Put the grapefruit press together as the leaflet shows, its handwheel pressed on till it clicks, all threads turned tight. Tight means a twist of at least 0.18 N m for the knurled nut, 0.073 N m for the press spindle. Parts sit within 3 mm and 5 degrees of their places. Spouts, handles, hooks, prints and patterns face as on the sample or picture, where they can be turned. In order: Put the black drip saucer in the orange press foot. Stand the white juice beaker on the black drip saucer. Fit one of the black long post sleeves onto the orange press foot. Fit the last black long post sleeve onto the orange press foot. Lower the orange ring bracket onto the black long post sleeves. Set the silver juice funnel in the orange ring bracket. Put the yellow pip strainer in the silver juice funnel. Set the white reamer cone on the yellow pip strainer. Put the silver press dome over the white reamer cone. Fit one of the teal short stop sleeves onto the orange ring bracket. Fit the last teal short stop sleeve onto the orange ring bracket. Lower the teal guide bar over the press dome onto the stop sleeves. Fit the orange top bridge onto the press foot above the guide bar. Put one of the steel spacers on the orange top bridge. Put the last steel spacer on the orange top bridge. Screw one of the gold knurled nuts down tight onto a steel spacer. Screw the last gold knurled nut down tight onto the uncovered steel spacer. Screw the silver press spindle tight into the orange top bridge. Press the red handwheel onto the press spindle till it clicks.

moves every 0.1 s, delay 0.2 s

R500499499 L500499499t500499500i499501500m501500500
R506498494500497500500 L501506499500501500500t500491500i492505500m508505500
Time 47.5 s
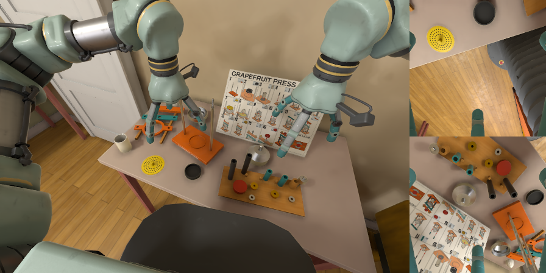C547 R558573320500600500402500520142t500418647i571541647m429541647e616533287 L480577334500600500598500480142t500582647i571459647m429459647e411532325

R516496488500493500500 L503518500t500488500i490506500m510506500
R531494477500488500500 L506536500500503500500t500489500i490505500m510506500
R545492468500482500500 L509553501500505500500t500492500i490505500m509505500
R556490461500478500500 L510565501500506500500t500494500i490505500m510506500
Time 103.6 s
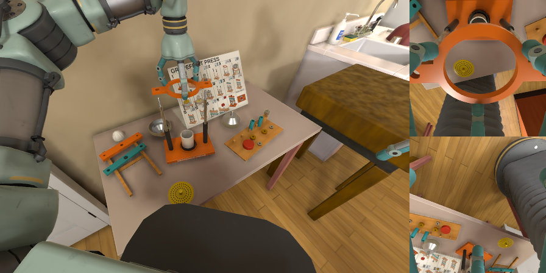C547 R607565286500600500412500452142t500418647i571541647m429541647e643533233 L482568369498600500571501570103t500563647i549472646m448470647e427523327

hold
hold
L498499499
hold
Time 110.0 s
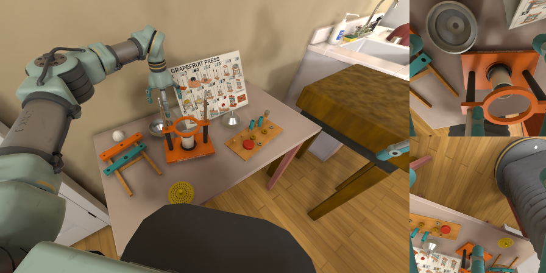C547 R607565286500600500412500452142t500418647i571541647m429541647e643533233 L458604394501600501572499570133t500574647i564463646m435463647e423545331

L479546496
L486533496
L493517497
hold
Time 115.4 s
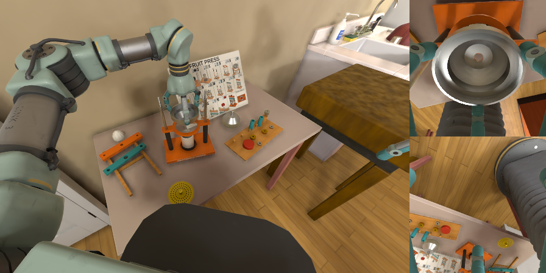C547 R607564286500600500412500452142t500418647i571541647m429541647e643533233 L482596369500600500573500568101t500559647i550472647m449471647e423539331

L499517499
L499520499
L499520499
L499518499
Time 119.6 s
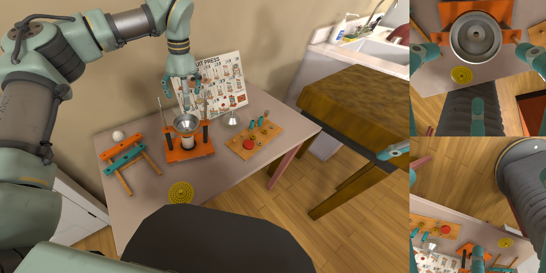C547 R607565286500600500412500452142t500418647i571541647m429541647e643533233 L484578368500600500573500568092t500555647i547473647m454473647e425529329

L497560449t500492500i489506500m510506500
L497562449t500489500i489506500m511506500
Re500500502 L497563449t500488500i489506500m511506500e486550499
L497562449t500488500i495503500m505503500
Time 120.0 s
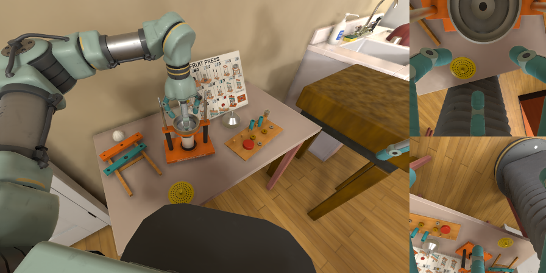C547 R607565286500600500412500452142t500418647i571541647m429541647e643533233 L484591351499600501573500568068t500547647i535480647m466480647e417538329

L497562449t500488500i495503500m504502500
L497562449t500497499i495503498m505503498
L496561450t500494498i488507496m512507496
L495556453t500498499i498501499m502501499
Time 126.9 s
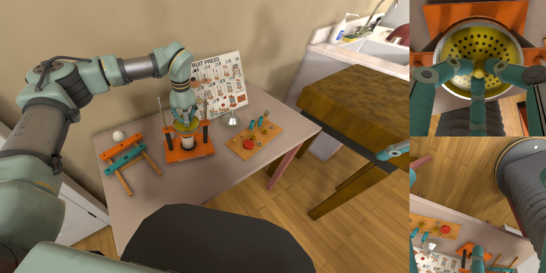C547 R607565286500600500412500452142t500418647i571541647m429541647e643533233 L482607368501600502573498568017t500520646i515492646m488493646e421547331

Lt500499500
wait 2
L499495499
L499489499
L499480499
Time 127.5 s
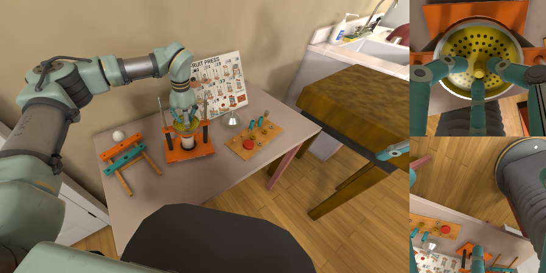C547 R607565286500600500412500452142t500418647i571541647m429541647e643533233 L482607368501600502573498568026t500521647i519489646m481490646e421547331

L499472499
L499468499
L499468499
L499475499
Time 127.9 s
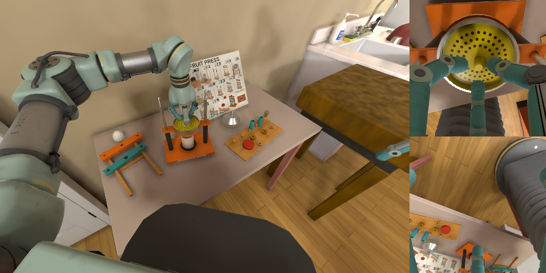C547 R607565286500600500412500452142t500418647i571541647m429541647e643533233 L482602368501600502573498568026t500521647i519489646m481490646e421544331

hold
hold
hold
hold
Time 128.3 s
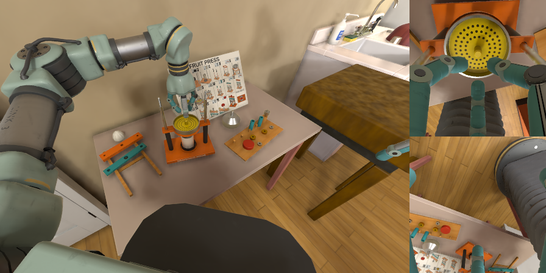C547 R607565286500600500412500452142t500418647i571541647m429541647e643533233 L482593368501600502573498568026t500521647i519489646m481490646e421539330

L495501510500505500500t500509500i507496500m492495500
L491505522500511501500t500518500i514491500m485491500
L483511538500520501500t500524500i520488500m479488500
L475515547500526501500t500517500
L461519549500531500500
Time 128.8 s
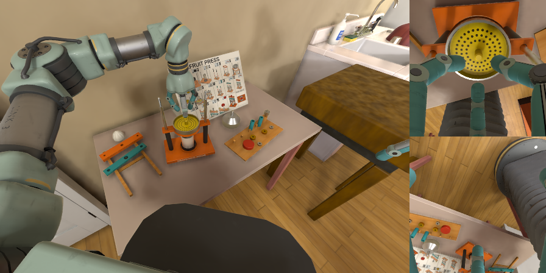C547 R607565286500600500412500452142t500418647i571541647m429541647e643533233 L481594371501600502576498565042t500530647i525486646m475486646e422539330

L449520544500533500500i504498500
L438519531501531500500m499499500
L431518518501529501500
L427517506501525501500
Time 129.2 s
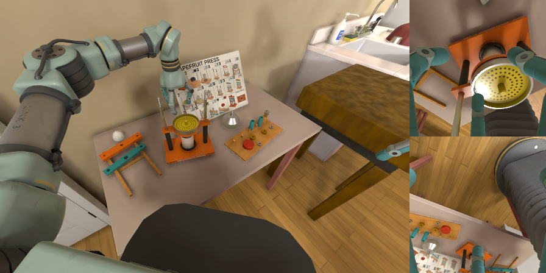C547 R607565286500600500412500452142t500418647i571541647m429541647e643533233 L470600387501600501593499537076t500547647i540477646m460477646e425540331

L427517499500523501500
L427519495500521500500
L429522494500521500500
L430526493500520500500
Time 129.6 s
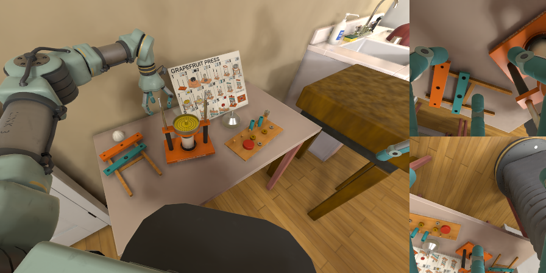C547 R607565286500600500412500452142t500418647i571541647m429541647e643533233 L447606392500600501600500507077t500547647i540477646m460477646e414543328

L431528492500520501500
L432530491500519501500
L434532491500519501500
L438532491500518500500
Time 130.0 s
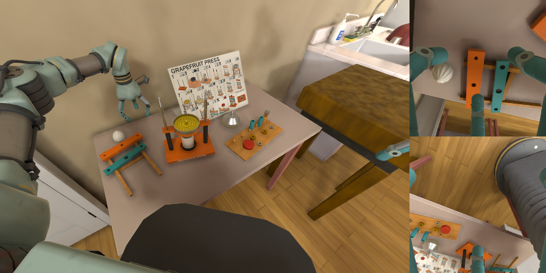C547 R607565286500600500412500452142t500418647i571541647m429541647e644533233 L424614390501600501599499483077t500547647i540477646m460477646e402547322

L444529492500516500500
L456522493500513500500
L469515495500509501500
L483508497
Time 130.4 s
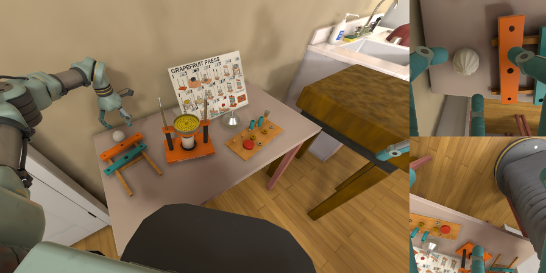C547 R607565286500600500412500452142t500418647i571541647m429541647e644533233 L402626387501600500593500463077t500547647i540477646m460477646e395553318

hold
L498500498500501500500
hold
hold
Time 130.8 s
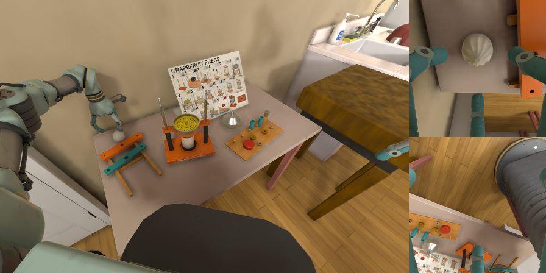C547 R607565286500600500412500452142t500418647i571541647m429541647e644533233 L394630386500600500590500455077t500547647i540477646m460477646e394556317

L501498499
L501502499t500495500i496502500m504503500
L501508500
L501517499t500495500i496502500m504502500
L501524499t500495500i496502500m504502500
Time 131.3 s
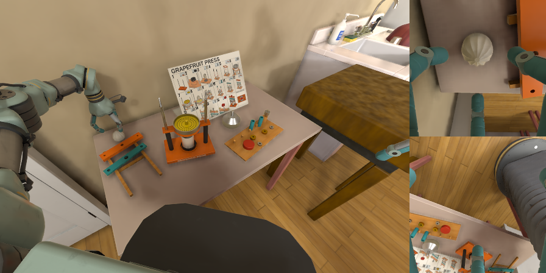C547 R607565286500600500412500452142t500418647i571541647m429541647e644533233 L394630386500600500589500455075t500546647i540477646m460477646e394556317

L501530499t500495500i496503500m504502500
L501534499t500495500i496503500m504502500
L500529499t500495500i496503500m504502500
L500518499t500494500i496502500m504502500
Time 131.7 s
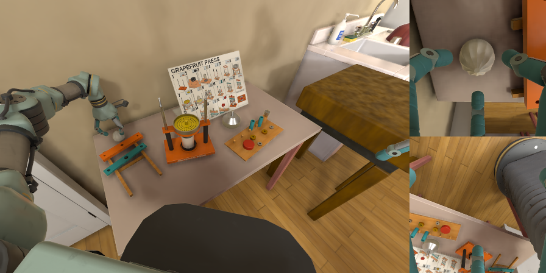C547 R607565286500600500412500452142t500418647i571541647m429541647e644533233 L394636386500600500589500455065t500540647i535479646m465480646e396560318

L500507499t500494500i496502500m504502500
Lt500494500i496502500m504502500
Lt500499500i496502500m504502500
Lt500498499i498501499m502502499
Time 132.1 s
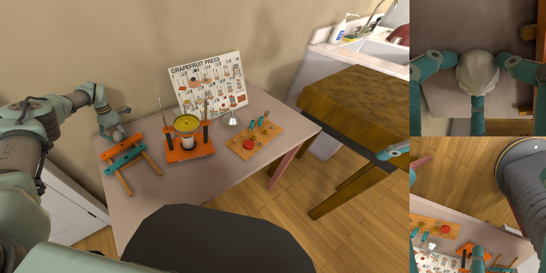C547 R607565286500600500412500452142t500418647i571541647m429541647e644533233 L394646387500600500589500455052t500532647i530483646m470482646e398565319

Lt500494498i493504498m507505498
Lt500489497i488507496m512507496
Lt500488496i486508495m514508495
hold
L501498498
hold
L501497498
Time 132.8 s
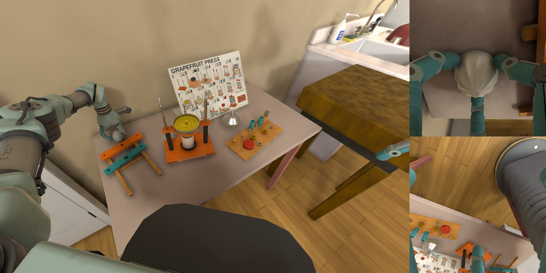C547 R607565286500600500412500452142t500418647i571541647m429541647e644533233 L394646387500600500589500455047t500529646i528484646m471483646e398565319

hold
hold
hold
L502485497
L505471495
